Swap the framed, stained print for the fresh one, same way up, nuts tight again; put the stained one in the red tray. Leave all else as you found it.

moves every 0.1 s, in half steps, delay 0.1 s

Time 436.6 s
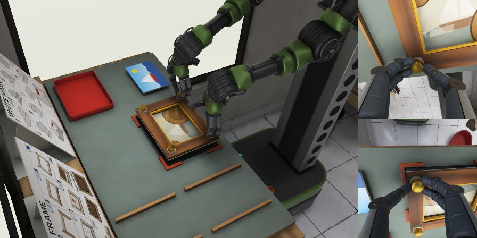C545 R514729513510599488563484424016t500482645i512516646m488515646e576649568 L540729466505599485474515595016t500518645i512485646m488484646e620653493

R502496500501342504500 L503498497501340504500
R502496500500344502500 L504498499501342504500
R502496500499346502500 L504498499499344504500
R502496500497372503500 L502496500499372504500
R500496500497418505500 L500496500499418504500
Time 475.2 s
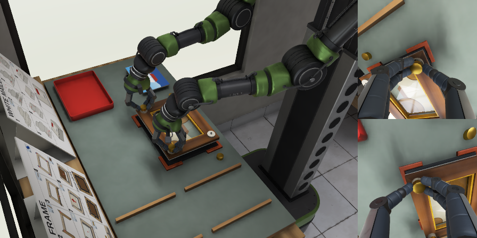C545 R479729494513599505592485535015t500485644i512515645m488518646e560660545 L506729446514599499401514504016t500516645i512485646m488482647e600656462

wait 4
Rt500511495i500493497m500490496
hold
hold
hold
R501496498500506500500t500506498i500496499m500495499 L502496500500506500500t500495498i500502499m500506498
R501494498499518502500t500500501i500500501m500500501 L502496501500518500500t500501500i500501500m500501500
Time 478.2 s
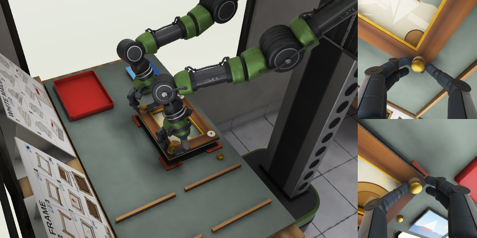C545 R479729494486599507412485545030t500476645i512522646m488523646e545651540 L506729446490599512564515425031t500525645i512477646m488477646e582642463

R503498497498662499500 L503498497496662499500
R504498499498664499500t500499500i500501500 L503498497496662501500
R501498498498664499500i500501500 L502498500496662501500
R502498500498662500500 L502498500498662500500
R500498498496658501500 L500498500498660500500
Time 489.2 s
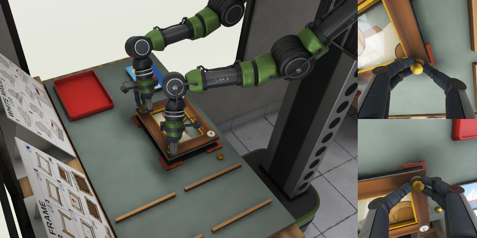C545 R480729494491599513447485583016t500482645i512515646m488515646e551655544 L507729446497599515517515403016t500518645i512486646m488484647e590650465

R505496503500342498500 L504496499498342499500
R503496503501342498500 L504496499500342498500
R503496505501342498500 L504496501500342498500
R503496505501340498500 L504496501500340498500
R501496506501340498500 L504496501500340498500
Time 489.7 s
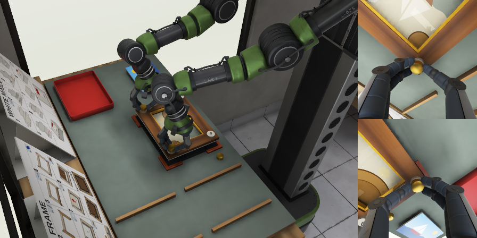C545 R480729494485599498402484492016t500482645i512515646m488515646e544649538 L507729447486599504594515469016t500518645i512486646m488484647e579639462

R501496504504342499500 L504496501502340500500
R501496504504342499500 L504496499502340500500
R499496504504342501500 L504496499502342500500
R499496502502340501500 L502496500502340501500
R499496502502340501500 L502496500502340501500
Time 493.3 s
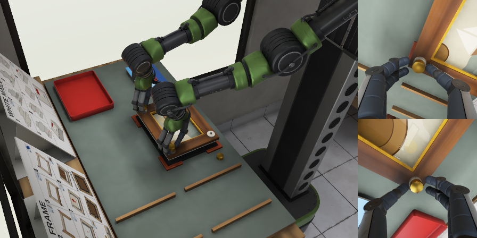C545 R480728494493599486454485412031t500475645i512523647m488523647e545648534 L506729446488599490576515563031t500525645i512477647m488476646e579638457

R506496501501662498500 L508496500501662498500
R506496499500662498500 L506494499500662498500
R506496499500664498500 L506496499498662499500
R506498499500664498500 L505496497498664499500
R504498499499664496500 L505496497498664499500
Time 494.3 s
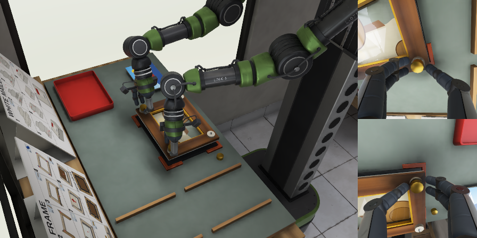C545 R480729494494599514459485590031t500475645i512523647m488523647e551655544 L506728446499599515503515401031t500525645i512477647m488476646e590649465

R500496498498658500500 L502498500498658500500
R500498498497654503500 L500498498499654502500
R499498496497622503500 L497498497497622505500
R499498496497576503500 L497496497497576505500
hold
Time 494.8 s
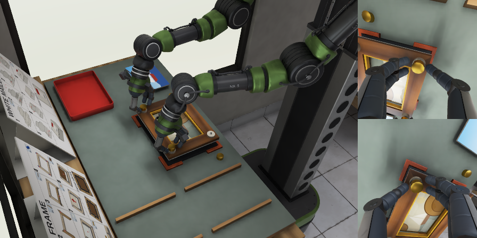C545 R480728494509599512563485577031t500475645i512523647m488523647e559660546 L506728446513599507413515454031t500525645i512477647m488476646e599655464

L502498500500514502500
L502498500
R502498500500502502500
hold
hold
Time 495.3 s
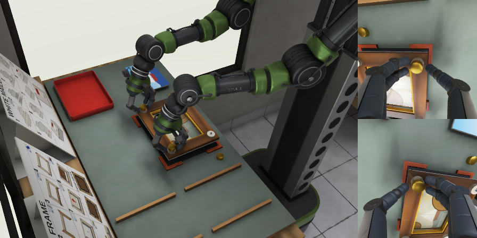C545 R479728494510599510570486570031t500475645i512523647m488523647e559660546 L506728446513599506408514463031t500525645i512477647m488476646e600656463

R504498501500500500500
hold
hold
L504498499
hold
R502498500
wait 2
Rt500504501i500495500m500495500 L502500501t500495500i500505500m500505500
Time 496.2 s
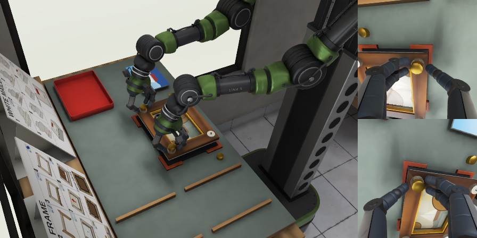C545 R480728494510599510570486570031t500475645i512523647m488523647e560660546 L506728446513599506408514463031t500525645i512477647m488476646e600656463

Rt500511501i500490500m500490500 L503500503t500490500m500511500
R502498501500498500500t500501500i500499500m500499500 Lt500495500i500505500
R502498501500494500500t500505498i500495499m500495499 L502498501500494500500t500495500i500505500m500505500
R502498501500476500500t500507497i500493498m500493498 L502498501500474500500t500500499i500505500m500499500
R504498499500450500500t500511496i500490497m500490497 L504498499500448500500t500497499i500501500m500503499
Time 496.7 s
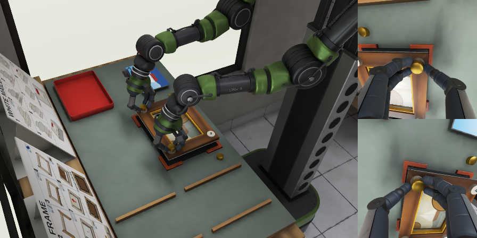C545 R480728494509599511567486573018t500481645i512517646m488517646e559660547 L506728446512599506410514459019t500519646i512484647m488483647e600656464

R504498499500412500500 L504498499500412498500t500493498i500503499m500507498
R506498499500380500500 L506498499500380498500t500491497i500503498m500509497
R506498501500358500500t500507498i500494498m500494498 L506498499498358500500t500491497i500504498m500507498
R506496501498346500500i500495498 L506498499498348500500
R506496501498342499500 L506498499496344501500t500490497m500508498
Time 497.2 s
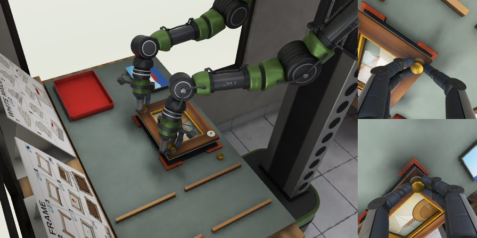C545 R480728494499599516497484599016t500482645i512515646m488516646e555658546 L507729446505599514464515408017t500518645i512485646m488484647e595653465

R506496501498340499500t500509497i500494498m500493498 L506498499498342500500t500489496i500505498m500509497
R505496503498342499500t500510497 L506496499498342499500t500489496i500506498m500510496
R505496503499342496500 L506496501498342499500
R505496503499342496500 L506496501498342499500
R503496505501342498500 L504496501500342498500
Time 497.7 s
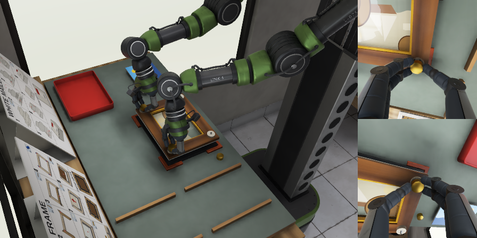C545 R480728494487599508417485553016t500482645i512515646m488515646e548653542 L507729446491599512556515419016t500517645i512485646m488484647e585646464

R503496505501342498500 L504496501500342498500
R503496505501342498500 L504496501500340498500
R501496506502342500500 L505496503501340498500
R501496506502342500500 L504496501502340500500
R499496506504340501500 L502496501502340500500
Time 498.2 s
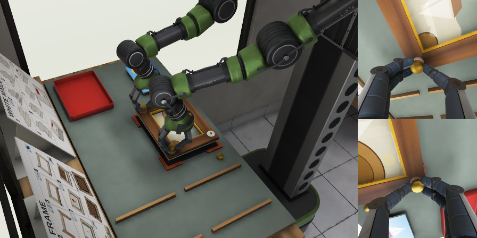C545 R480728494487599491414485451016t500482645i512515646m488515646e543647536 L507729447486599498598514512016t500517645i512485646m488484646e576636460

R499496504504340501500 L502496501502342500500
R499496504504340501500 L500496500502340501500
R497496503502342501500 L500496500502340501500
R497496503502342501500 L500496500502340501500
R498496500503342503500 L500496498503340503500
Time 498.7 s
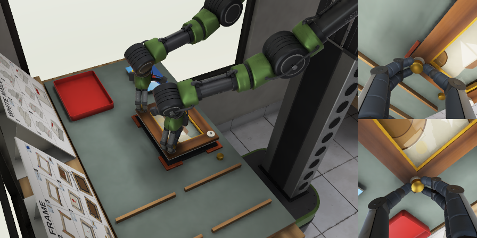C545 R480728494502599484503484401016t500482645i512515646m488515646e548650535 L507728447496599486536515592016t500518645i512485646m488485646e582642457

R498496500503340503500 L500496498503340503500
R498496499501340504500 L500496498501340504500
R500496498501342504500 L500496498501340504500
R500496498501342504500 L499496496501340504500
R501496498501344504500 L501496496501342504500i500505498m500507498
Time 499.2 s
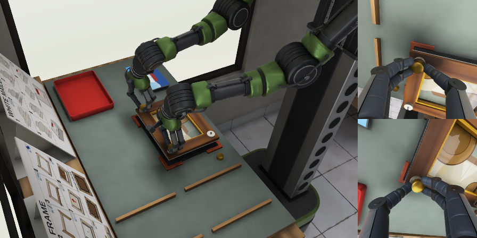C545 R480728494514599494589484457016t500482645i512515646m488515646e556657540 L506728447511599489435516575016t500519645i512486646m488485646e594651459

R501496498499352504500 L501496496499350506500
R501496498499390504500 L500496498499390506500
R500496498499436504500 L500496498499436506500
Rt500506498i500496499m500495498
hold
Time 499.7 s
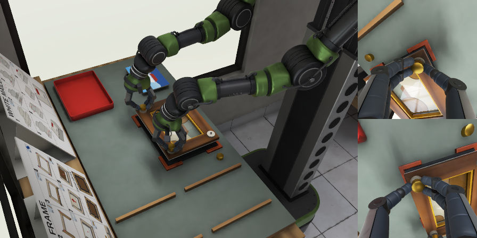C545 R479728494513599505593486533016t500482645i512516646m488516646e560660545 L506728447515599500401515506016t500519645i512486646m488485647e600656462

Rt500507498 L501496498499496502500
Rt500508497i500494498m500493498
Ri500493497m500492497
Ri500494498m500493498 Lt500490497i500503499m500506498
R502496501500506500500t500502499i500498499m500497499 L502496500499506502500t500496499i500501500m500502499
R502496501500516500500t500499500i500501500m500501500 L502496500499516502500t500501500i500499500m500499500
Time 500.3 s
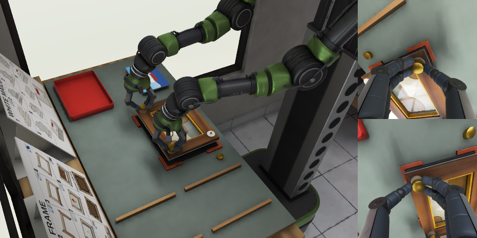C545 R479728494513599505593486535016t500483645i512516646m488517647e560660545 L506728447514599500401514503016t500519645i512486646m488485647e600656462

R503496503500552500500t500498500i500502500m500502500 L502496501498554500500t500502500i500498500m500498500
R503498503500594500500t500497500i500503500m500503500 L502498501500596500500t500503500i500497500m500497500
R503498505500630500500t500496500i500504500m500504500 L503498503500632500500t500504500i500496500m500496500
R503500505500650500500t500494500i500505500m500505500 L501498504502650501500t500504499i500494500m500493500
R503500503500660502500i500504500 L501498504502658501500t500504499i500494500
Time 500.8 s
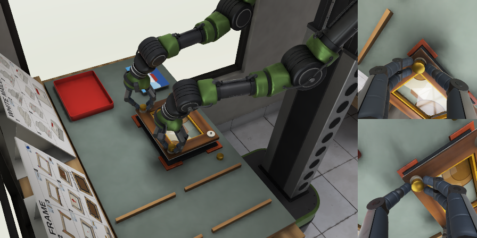C545 R480728494515599498598485485025t500478645i512520647m488521647e558658543 L507728447513599492416516552025t500524646i512482646m488481647e597654460

R500498502502662501500t500498501 L500496502503662503500
R501498504502662501500 L503496503502662501500t500499501
R501496506502662501500 L505496503504662501500t500498501
R503496505502662501500 L505496503504662499500
R505496503504664499500 L507496504504662499500t500499500
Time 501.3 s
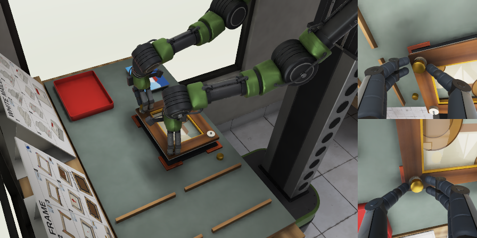C545 R480728494506599486540484410031t500475646i512523647m488524647e552654537 L507728446500599484498516599032t500525646i512477646m488476647e588647457

R507496502504664499500 L507496502502664500500
R507496502503662497500 L507496502501664498500
R507496502501662498500 L508494500501662498500
R507496502501662498500 L508494500501662498500
R506496501501662498500 L508496500500662498500
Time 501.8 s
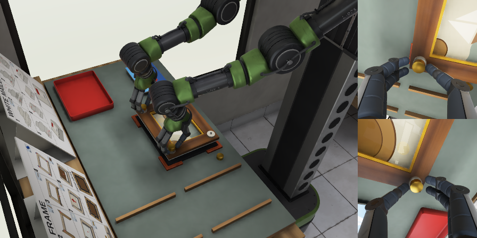C545 R480728494490599488436485425031t500476646i512523647m488524647e544648534 L506729446486599493588515545031t500524646i512477646m488476647e577637458

R506496501501662498500 L506496499500662498500
R506498499500662498500 L506496499498662499500
R506498499500664498500 L505496497498662499500
R504498499500664498500 L505496497498664499500
R503496497498664499500 L503496497498664499500
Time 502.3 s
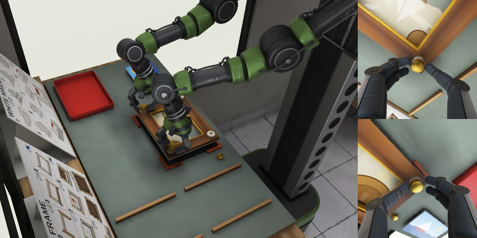C545 R480728494485599504404485524031t500476646i512523647m488524647e544650539 L506728446488599509579515441031t500524646i512477646m488476647e581641462

R503496497498662499500 L503498497498664499500
R503498497498662499500 L501498498496662501500
R501498498498662499500 L502498500496662501500
R500498498498662500500 L502498500496662501500
R500496498497660503500 L502498500499658502500
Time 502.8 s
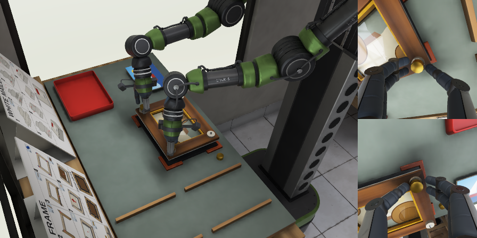C545 R480728494497599515480484597031t500476646i512523647m488524647e553656545 L506728446503599515481515403031t500524646i512477646m488476647e592651465

R500496498497654503500 L500498498499654502500
R499498496497622503500 L497496497499622504500
R499498496497576503500 L497496497497576505500
R501498498
L502498500499514502500
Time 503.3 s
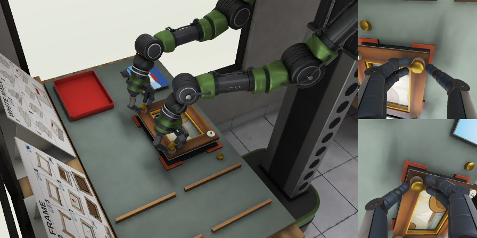C545 R479728494510599511566486574031t500476646i512523647m488524647e559660546 L506728446513599506411515457031t500524646i512477646m488476647e599655464

hold
hold
hold
Rt500502500i500499500m500499500 Lt500499500m500501500
R502500500t500506500i500491500m500490500 Lt500494500i500508501m500509500
Ri500490500m500489500 L502500500501498498500i500510501m500511500
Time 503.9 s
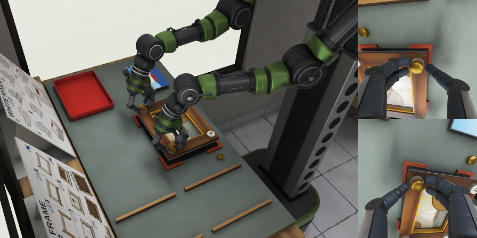C545 R479728494510599510570486570030t500476646i512523647m488524647e560660547 L506728446512599505408513463031t500524646i512477646m488476647e600656464

Rt500506500i500495500m500494500 Lt500494500i500506501m500505500
R502498501500494500500t500506500i500495500m500499500 L502498500500494500500t500494500i500505500
R504498499500476500500t500504498i500497499m500496498 L502498500500476500500t500497499i500502499m500504499
R504500499500450500500t500508497i500494498m500492497 L504498499500450500500t500494497i500505497m500508497
R506500501500412500500t500511495i500492496m500489496 L506500499500412500500t500493497i500506497m500509497
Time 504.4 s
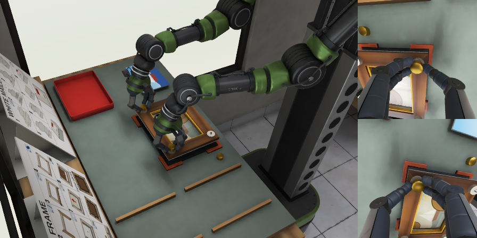C545 R479728494509599510567486573018t500482646i512516647m488517647e559660547 L506728446513599506410514459018t500518646i512484647m488482647e599656464

R506498501500380500500m500490497 L506498499500380500500t500492497i500506498m500509497
R508498500500358500500t500511496i500492497 L506498499498358500500
R508498500500346498500i500493498 L505498497498346500500
R508498500498342499500 L505496497498342500500t500491497
R506498501498342499500 L505496497498342500500t500490496i500506498m500509497
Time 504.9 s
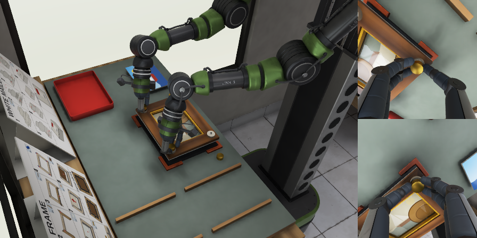C545 R480728494499599515497485599016t500482645i512514646m488515647e555658546 L507728446506599515464516408016t500518645i512486646m488484647e594653465

R507498502498342499500 L506496499498342499500t500489496i500507498m500510497
R505498505500342498500 L506496499498342499500
R505498505500340498500 L504496499498342499500i500508497
R505498505501342498500 L504496501498342499500
R503498505501342498500 L504496501500342498500
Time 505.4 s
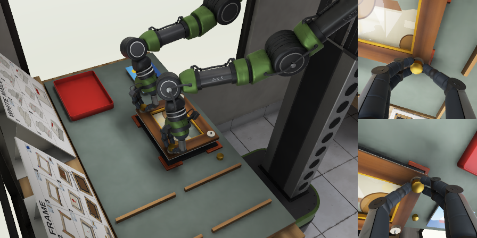C545 R480728494485599504407485534016t500482645i512514646m488515647e545650539 L507728447488599510572515433015t500517645i512485647m488484647e581642463

R504498507503342497500 L504496501500342498500
R502498508504342499500 L504496501501342498500
R501498506504342499500 L504496501501340498500
R499498506504342499500 L502496501502340500500
R499498506504340501500 L502498501502340500500
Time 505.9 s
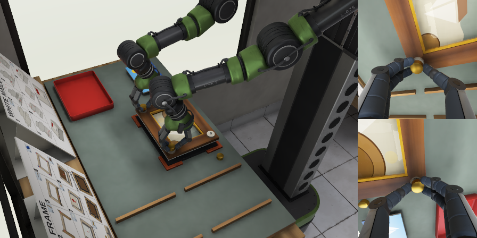C545 R480728494488599490420485442016t500482645i512514646m488515647e543648535 L507728447486599496596515522015t500517645i512485646m488484647e577637459

R497498505502340501500 L502498501502340501500
R497498503503340503500 L502498500502340501500
R497498503503342503500 L500498500502340501500
R498498500503342503500 L500498500502340501500
R498498500503342503500 L500498500503340503500
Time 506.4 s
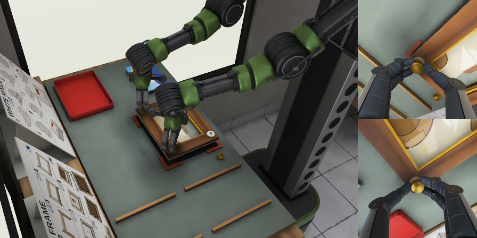C545 R480728494503599484514484402016t500482645i512514646m488515647e550652536 L506728447497599484526516595015t500517645i512486646m488485647e584644457

R498498499503340503500 L500498498503340503500
R498498499501340504500 L501498498503340505500
R500498498501342504500 L501498498501340506500
R500496498499344504500 L501496498501344504500i500506498m500508497
R501494498499352504500 L500494498499352504500
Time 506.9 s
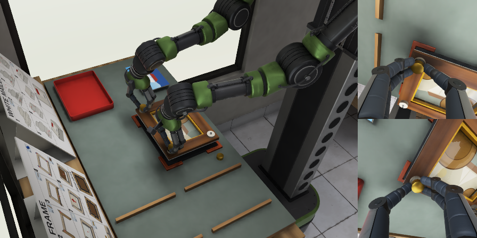C545 R480728494515599495593484467016t500482645i512514646m488515647e557658542 L506728447513599490427516567015t500519645i512487646m488486647e595653459

R501490498499390504500 L500492498499390506500
R500488498499436504500 L500488500499434506500
R502488500 L500488500
Rt500508498i500496499m500493498 Lt500490497i500505499m500507498
Lt500492498i500504499m500506498
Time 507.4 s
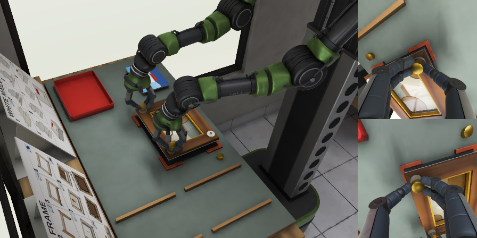C545 R480727494513599505593486534016t500482645i512514646m488516647e560660545 L506727446515599500401515505015t500518645i512486646m488485647e600656462

Rt500508497
Lm500508497
hold
hold
hold
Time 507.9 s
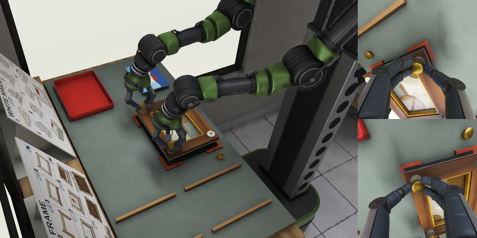C545 R479727494513599505593486535016t500482645i512515647m488516647e560660546 L506727446514599500401514503016t500518645i512485647m488484647e600656462

R499490506 L507490494
R492482518499502502500 L514484482500500502500
R475482551498508507500 L529484452499500506500
R462494579496514509500 L545494423500498510500
R459530586497514511500 L549530420501498512500
